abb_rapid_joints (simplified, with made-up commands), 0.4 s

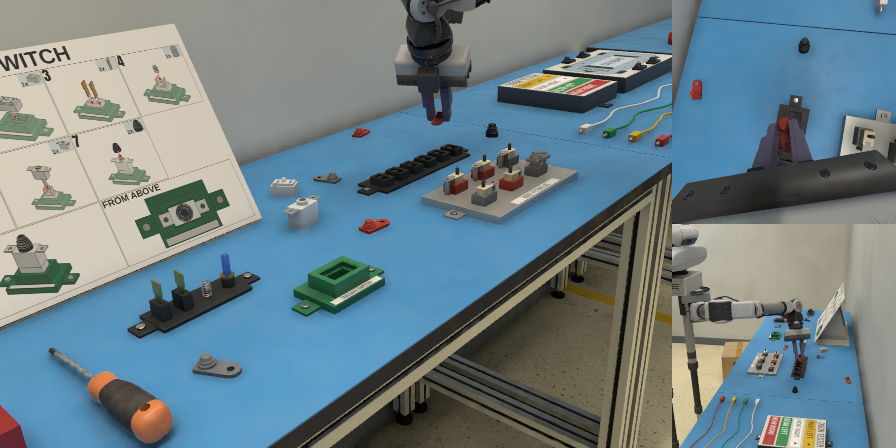R joints 58 104 -93 111 -101 95 119, 744 -114 83, 18 -41 -89, -92 -39 -1, 16. Torso joints 556. Base. Camera 76 815 379, 65 -65 -40, -72 -69 -6
MoveAbsJ [58.4,104.4,-93.2,110.8,-101.2,94.8,119.1], v10, fine, tool0;
g_MoveTo 16.0;
Set_torso [556.4];
Set_base [0.0,0.0,0.0];

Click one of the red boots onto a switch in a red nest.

MoveAbsJ [56.5,108.1,-92.9,123.3,-88.4,101.8,152.5], v300, fine, tool0;
g_MoveTo 13.8;
Set_base [-0.2,0.0,0.0];
